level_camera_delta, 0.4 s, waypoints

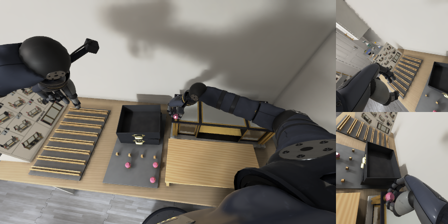R 42 623 462, 8 99 -7, -80 11 59, 19, tips 15 30 124, 24 65 125, 6 64 124, -10 42 56, -22 41 51. L -297 351 315, 0 100 -1, 82 0 -57, 29, tips 15 -25 124, 24 -68 125, 7 -69 125, -10 -40 66, -21 -39 60. Base. Head -25 52. Camera 826, 0 79 62, 100 0 0

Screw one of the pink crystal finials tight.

R498500500501601499485t504524491i498489496m500490496r500501499l500500500 L499500500500500500501t500500500i500500500m500500500r500500500l500500500 B500500500
